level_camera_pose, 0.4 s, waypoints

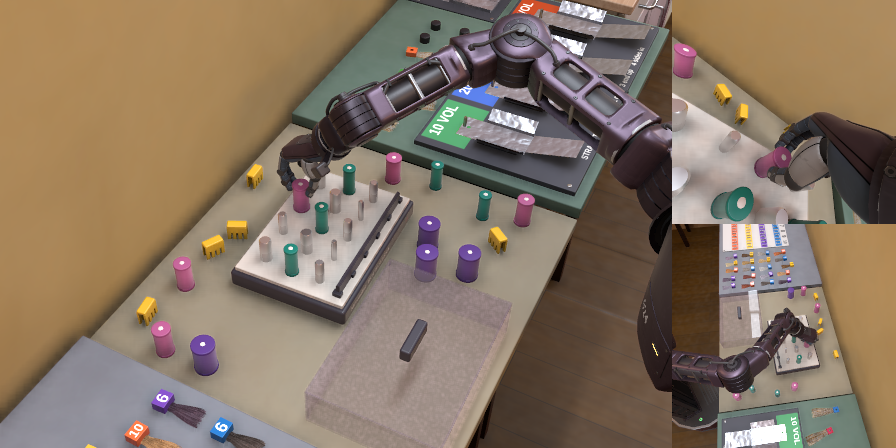R -62 960 1062, -1 100 2, -81 -2 59, 21, tips 13 22 104, 20 56 105, 5 57 105, -9 36 47, -18 35 43. Base. Camera 1049, 0 70 71, 100 1 0
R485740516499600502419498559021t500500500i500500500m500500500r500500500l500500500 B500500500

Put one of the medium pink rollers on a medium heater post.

R484740516500600500419500559029t500495500i500504500m500504500l501499501
